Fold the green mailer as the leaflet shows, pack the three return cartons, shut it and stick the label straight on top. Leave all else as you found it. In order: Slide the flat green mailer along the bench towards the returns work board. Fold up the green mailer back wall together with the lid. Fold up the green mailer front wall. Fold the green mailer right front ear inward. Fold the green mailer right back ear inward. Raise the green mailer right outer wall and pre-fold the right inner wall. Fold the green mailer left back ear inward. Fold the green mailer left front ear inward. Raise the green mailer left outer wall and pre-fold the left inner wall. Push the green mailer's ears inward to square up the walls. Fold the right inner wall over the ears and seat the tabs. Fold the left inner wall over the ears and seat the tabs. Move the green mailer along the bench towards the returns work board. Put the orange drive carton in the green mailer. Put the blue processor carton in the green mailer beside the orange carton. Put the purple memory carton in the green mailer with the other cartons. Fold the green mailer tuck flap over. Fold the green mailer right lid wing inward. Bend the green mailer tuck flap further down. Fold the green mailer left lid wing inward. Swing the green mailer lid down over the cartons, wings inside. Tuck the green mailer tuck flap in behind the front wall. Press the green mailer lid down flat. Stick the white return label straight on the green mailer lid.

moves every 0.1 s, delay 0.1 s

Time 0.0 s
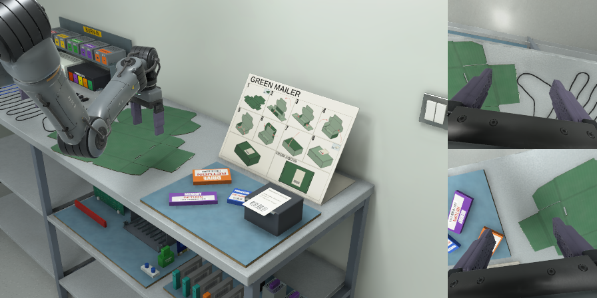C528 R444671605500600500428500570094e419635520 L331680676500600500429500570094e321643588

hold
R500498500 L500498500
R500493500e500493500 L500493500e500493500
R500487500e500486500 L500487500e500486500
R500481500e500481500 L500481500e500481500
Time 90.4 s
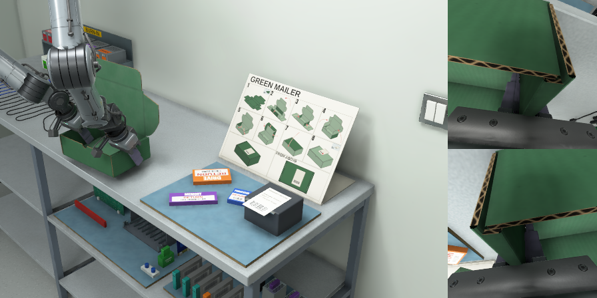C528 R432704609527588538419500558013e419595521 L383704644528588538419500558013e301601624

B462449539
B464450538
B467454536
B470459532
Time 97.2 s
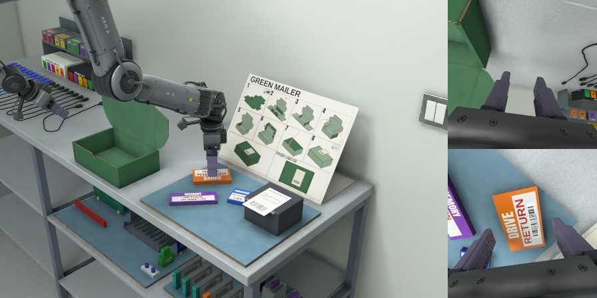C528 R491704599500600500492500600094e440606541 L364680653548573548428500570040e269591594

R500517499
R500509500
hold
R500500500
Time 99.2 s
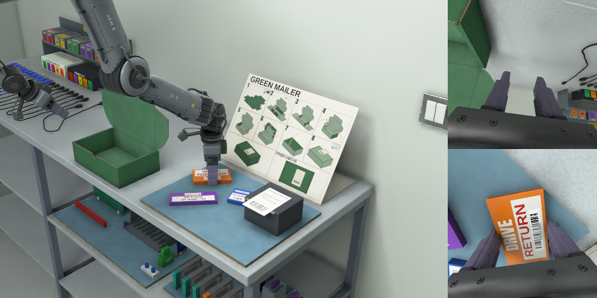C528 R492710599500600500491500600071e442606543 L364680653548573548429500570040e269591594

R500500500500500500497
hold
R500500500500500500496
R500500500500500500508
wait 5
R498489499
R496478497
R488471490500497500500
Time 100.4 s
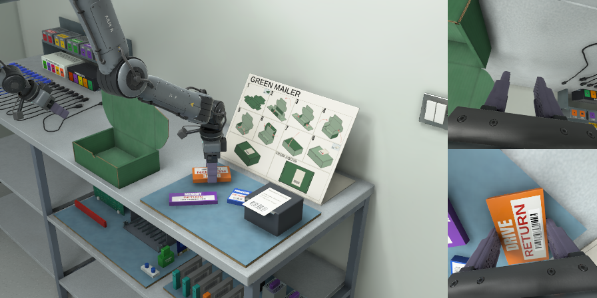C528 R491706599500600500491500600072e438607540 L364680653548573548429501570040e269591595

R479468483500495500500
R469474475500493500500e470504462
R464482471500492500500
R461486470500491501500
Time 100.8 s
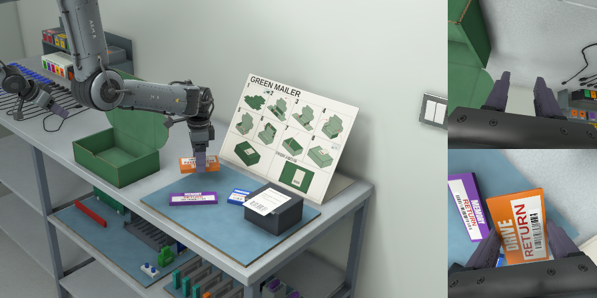C528 R478694589501600500481500598072e425608524 L364680653548573548429501570040e269591595

R458487474500491501500
R455489483499490500500
R453491493499489500500
R455494507500489500500
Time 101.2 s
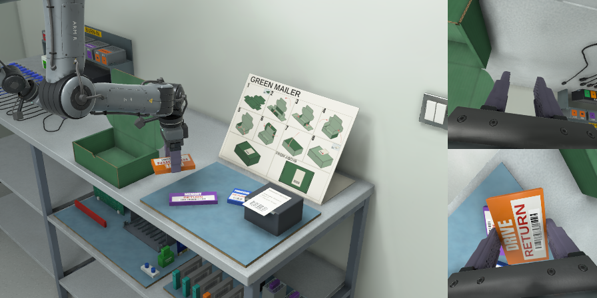C528 R458689582501600500466501594072e415605509 L364680653548573548429501570040e269591595

R457497519500490501500
R461499527500491501500
R464500531500491500500
R466500532500491500500
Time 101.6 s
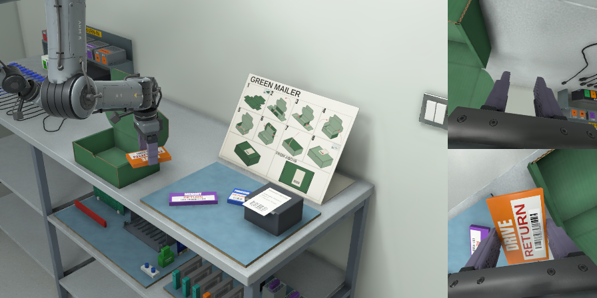C528 R441688593501600500453501588072e420606510 L364680653548573548428500570040e269591594

R466500533500492501500
R465501534501492501500
R465501533501492500500
R466500532500492500500
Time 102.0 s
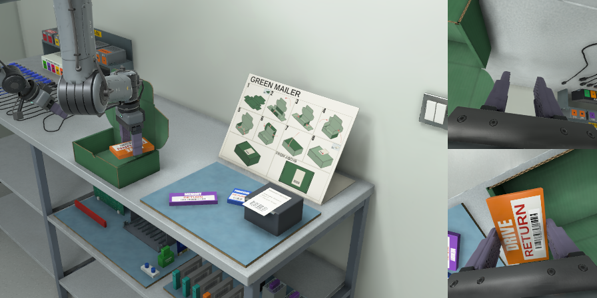C528 R426689608500600500442500581072e423608522 L364680653548573548428500570040e269591594

R466500533500491500500
R465500533500491500500
R466500531500492500500
R472500526500494501500
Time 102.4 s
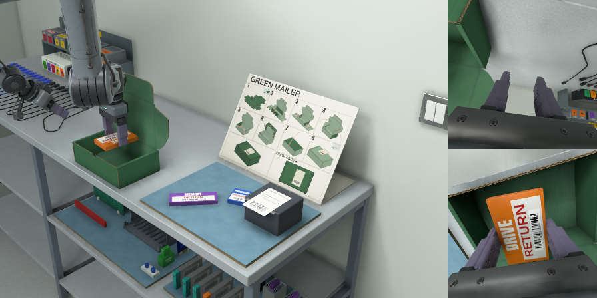C528 R411689623501600500432501573072e423609537 L364680653548573548428500570040e269591594

R480500520500495501500
R489500511
R496500503501499500500
hold
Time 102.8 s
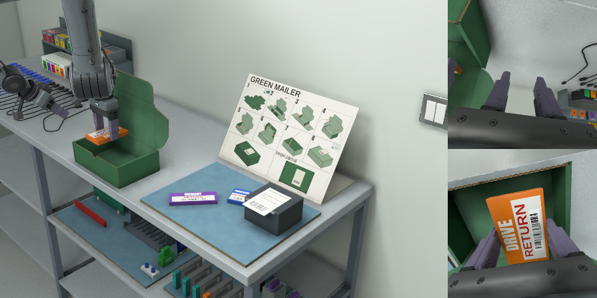C528 R406689629500600500428500570072e421608543 L364680653548573548428500570040e269591594

hold
R501512501
R501525501e504498512
R500531501
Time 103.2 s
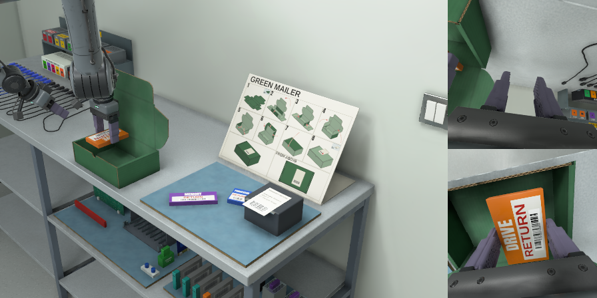C528 R406694629500600500428500570072e422608546 L364680653548573548428500570040e269591594

R501533501
R500530500
R500525500
R500519500
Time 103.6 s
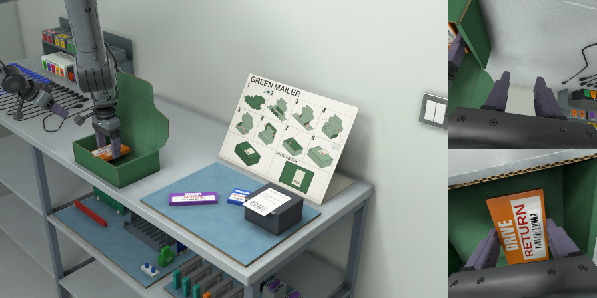C528 R406708629500600500428500570072e422606553 L364680653548573548428500570040e269591594

R500515500500500500515
R500508500
hold
hold
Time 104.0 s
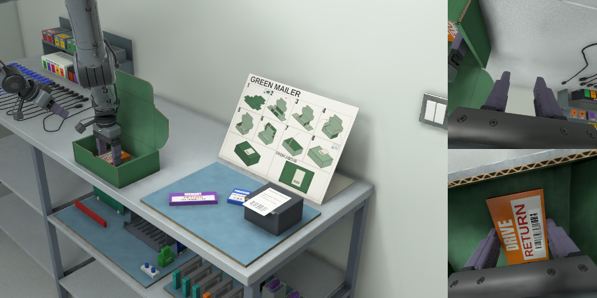C528 R406712629500600500428500570080e421606556 L364680653548573548428500570040e269591594

hold
hold
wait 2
R500487500
R500471500
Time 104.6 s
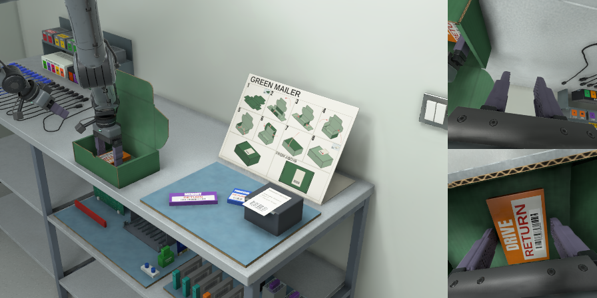C528 R406709629500600500428500570087e421606554 L364680653548573548429500570040e269591595

R501460499
R502453499500500500497
R509455492500499500500
R518463482499498500496
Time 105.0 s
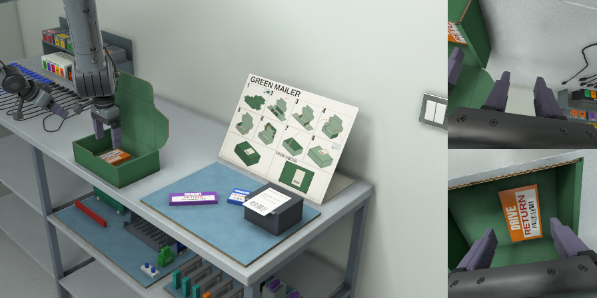C528 R407690628500600501428499569087e423608542 L364680653548573548429500570040e269591595

R529479472499496500500
R536494467500495500500
R539501464500495500497
R538502464499496500500
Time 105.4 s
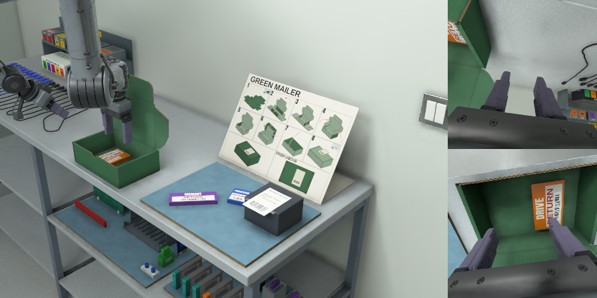C528 R422685613500600501424499565080e424608526 L364680653548573548429501570040e269591595

R538502464499496499500
R538502464500495499500e504495470
R538502464500495500500e501495473
R538502464500496500500
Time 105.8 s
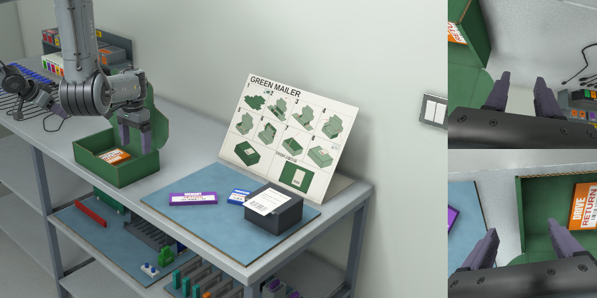C528 R438686597500600500419500559080e424606513 L364680653548573548429501570040e269591595

R538503465500496500500
R540503466500495500500
R543503470500495500500
R545504474499495500500
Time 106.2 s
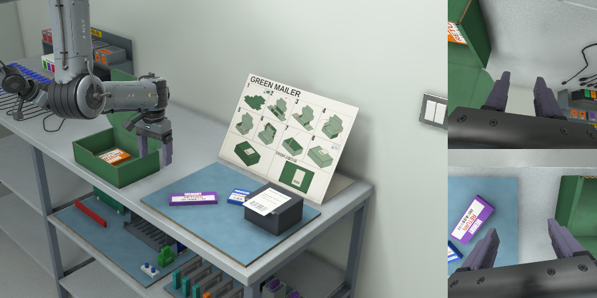C528 R455687581500600501415499553080e422605506 L364680653548573548429501570040e269591595

R547505480499495500500
R549505485500496499500
R551506490500496499500
R551507493500495500500
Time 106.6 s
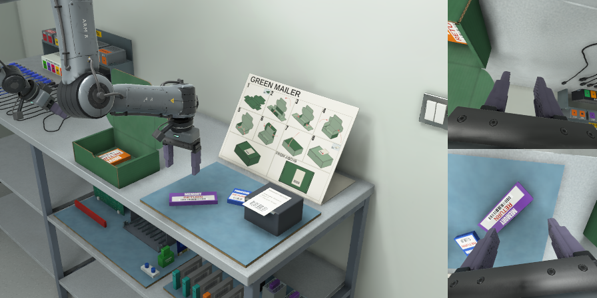C528 R477690573500600500412500547080e430605509 L364680653548573548429501570040e269591595

R551507497500495500500
R551507497500496500500
R551507497500496500500
R549506497500496499500
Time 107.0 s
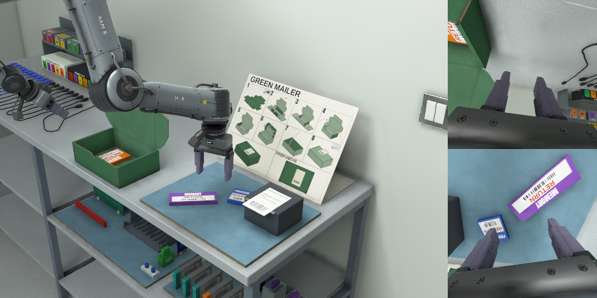C528 R499693571499600500409499540080e446603516 L364680653548573548429500570040e269591594

R540505497500497499500
R529504498500498500500
R515502499
R505500500
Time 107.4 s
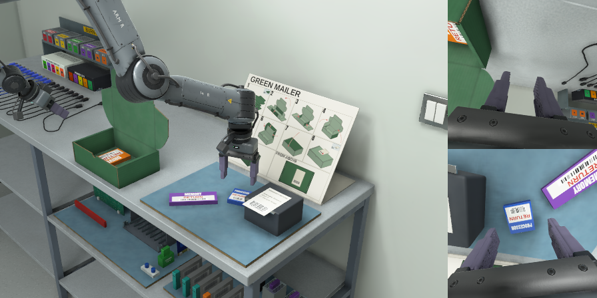C528 R513695570500600501407499537080e457600520 L364680653548573548429501570040e269591594

hold
hold
R500512500
R500523500500499500500
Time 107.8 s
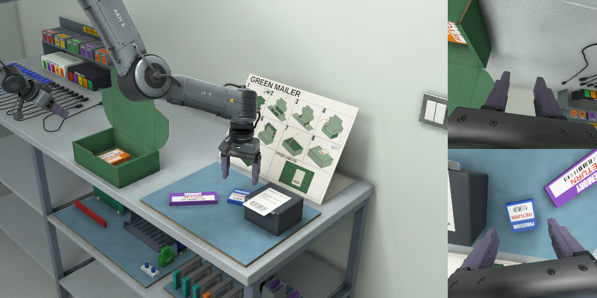C528 R513697570500600500407500537080e457600521 L364680653548573548429501570040e269591594

R500527501
R501525501
R500521500
R499517499
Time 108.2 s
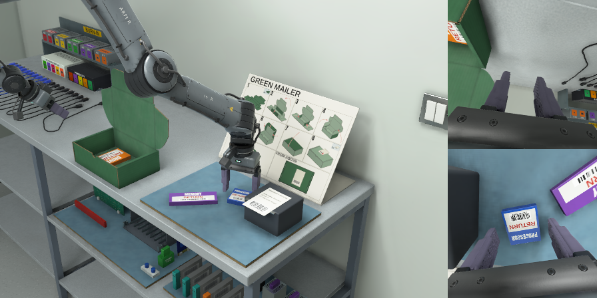C528 R513708570500600500407499536080e460599527 L364680653548573548428500570040e269591594

R500510499
hold
hold
R500500500499500500497
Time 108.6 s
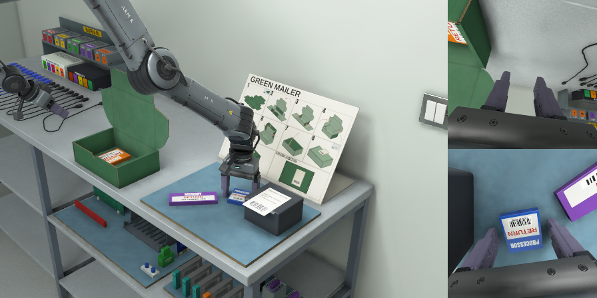C528 R513711570500600501407500536080e461599528 L364680653548573548428500570040e269591594

R500500500499500500496
hold
hold
R499500500500500500497
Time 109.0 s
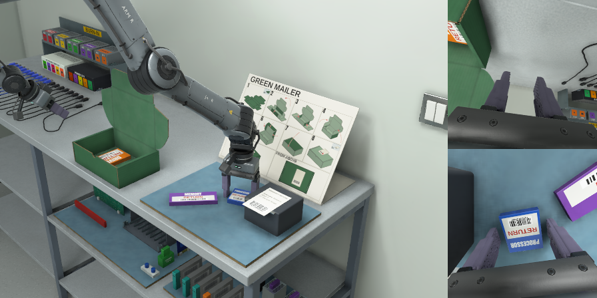C528 R513711570500600500407500537076e461599529 L364680653548573548428500570040e269591594

hold
R500500500500500500497
hold
R500500500500500500497
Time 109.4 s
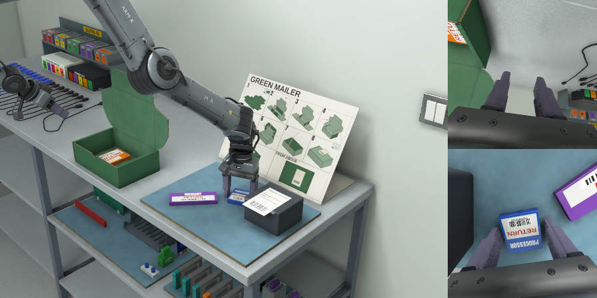C528 R513711570500600500407500537070e461599529 L364680653548573548429500570040e269591594

R500500500
R500500500500500500497
hold
R500500500500500500497
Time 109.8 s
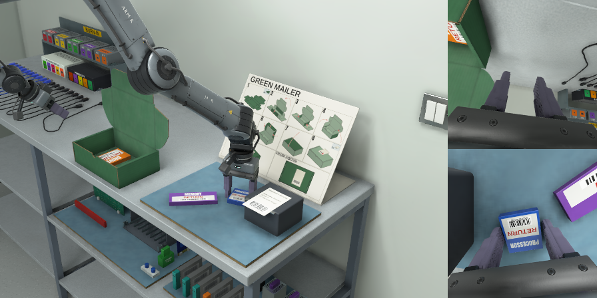C528 R513711570500600500407500537064e461599529 L364680653548573548429500570040e269591594

hold
R500500500500500500497
hold
R500500500500500500497
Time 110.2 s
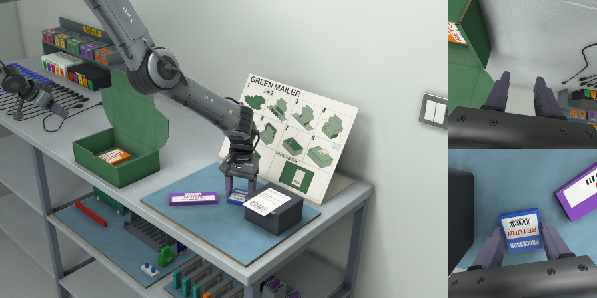C528 R513711570500600500407500537058e461599529 L364680653548573548429500570040e269591594

hold
R500500500500500500497
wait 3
R498489500
R494477501501501500500
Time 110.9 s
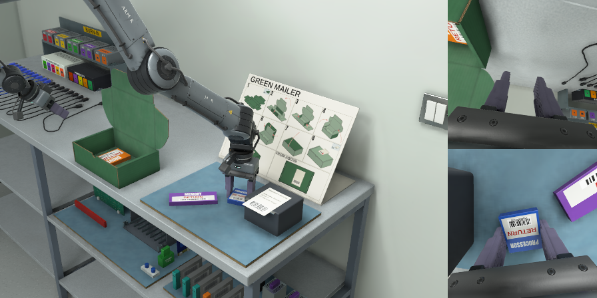C528 R513710570500600500407500537054e460599527 L364680653548573548428500570040e269591594

R483470501500502500500
R469469502500503500500
R457477503500505500500
R450485502500506500500
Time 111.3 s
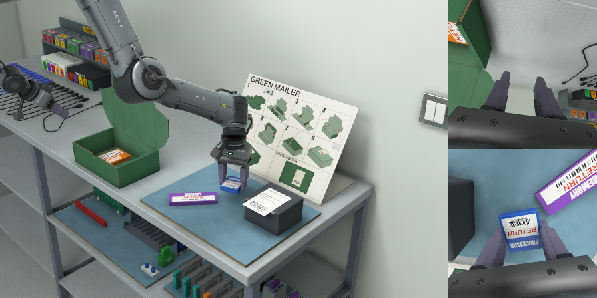C528 R503697571500600500408500540054e448603516 L364680653548573548429500570040e269591595

R447488503500506500500
R446490504500506501500
R447491506500506501500
R448491508500505500500
